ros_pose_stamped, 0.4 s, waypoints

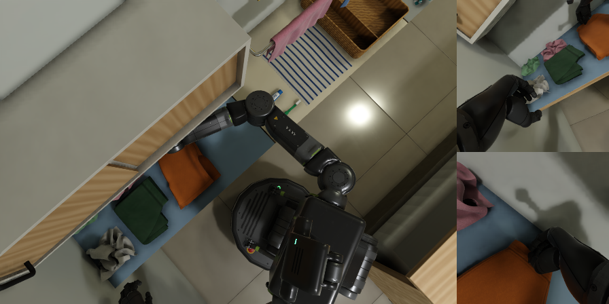R 657 -139 18, -8 3 -100, 93 -36 -9, 0, tips 17 47 118, 21 61 124, 4 61 123, -13 62 122, -28 64 109. L 448 360 153, 13 -5 -99, -93 34 -14, 30, tips 15 -25 124, 21 -69 125, 4 -69 125, -12 -70 122, -27 -72 109. Base. Camera 339 -58 1179, 5 -11 -99, -90 -43 0
right_pose: {position: {x: 0.6567, y: -0.1388, z: 0.0180}, orientation: {x: -0.826, y: -0.562, z: 0.023, w: 0.036}}
right_gripper: {position: 0.0000}
right_thumb: {thumb_x: 0.0175, thumb_y: 0.0470, thumb_z: 0.1184}
right_index: {index_x: 0.0211, index_y: 0.0608, index_z: 0.1238}
right_middle: {middle_x: 0.0040, middle_y: 0.0610, middle_z: 0.1229}
right_ring: {ring_x: -0.0127, ring_y: 0.0621, ring_z: 0.1220}
right_little: {little_x: -0.0277, little_y: 0.0638, little_z: 0.1092}
left_pose: {position: {x: 0.4477, y: 0.3599, z: 0.1533}, orientation: {x: -0.571, y: 0.818, z: -0.058, w: 0.041}}
left_gripper: {position: 0.0297}
left_thumb: {thumb_x: 0.0150, thumb_y: -0.0245, thumb_z: 0.1242}
left_index: {index_x: 0.0210, index_y: -0.0690, index_z: 0.1251}
left_middle: {middle_x: 0.0038, middle_y: -0.0695, middle_z: 0.1251}
left_ring: {ring_x: -0.0124, ring_y: -0.0697, ring_z: 0.1218}
left_little: {little_x: -0.0271, little_y: -0.0720, little_z: 0.1094}
base: {forward: 0.0000, left: 0.0000, turn_left: 0.000}

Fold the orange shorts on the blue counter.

right_pose: {position: {x: 0.6532, y: -0.1377, z: 0.0175}, orientation: {x: -0.826, y: -0.562, z: 0.024, w: 0.036}}
right_thumb: {thumb_x: 0.0178, thumb_y: 0.0573, thumb_z: 0.1146}
right_index: {index_x: 0.0202, index_y: 0.0479, index_z: 0.1205}
right_middle: {middle_x: 0.0040, middle_y: 0.0564, middle_z: 0.1226}
right_ring: {ring_x: -0.0127, ring_y: 0.0581, ring_z: 0.1220}
right_little: {little_x: -0.0277, little_y: 0.0602, little_z: 0.1092}
left_pose: {position: {x: 0.4476, y: 0.3599, z: 0.1533}, orientation: {x: -0.571, y: 0.818, z: -0.058, w: 0.042}}
left_gripper: {position: 0.0294}
left_thumb: {thumb_x: 0.0151, thumb_y: -0.0251, thumb_z: 0.1243}
left_index: {index_x: 0.0209, index_y: -0.0685, index_z: 0.1251}
left_middle: {middle_x: 0.0038, middle_y: -0.0695, middle_z: 0.1250}
left_little: {little_x: -0.0271, little_y: -0.0721, little_z: 0.1094}
base: {forward: -0.0001, left: 0.0000, turn_left: 0.000}
